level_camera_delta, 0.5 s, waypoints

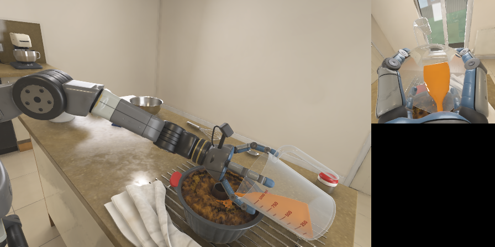R 191 257 338, 90 15 -40, -34 83 -45, 113, tips 0 -61 124, 61 0 124, 0 66 124, -61 0 124. Camera 1384, 4 39 92, 99 -10 0

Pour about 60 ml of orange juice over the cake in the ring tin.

R500498501499500498485t498532501i466486500m488478504r550488492
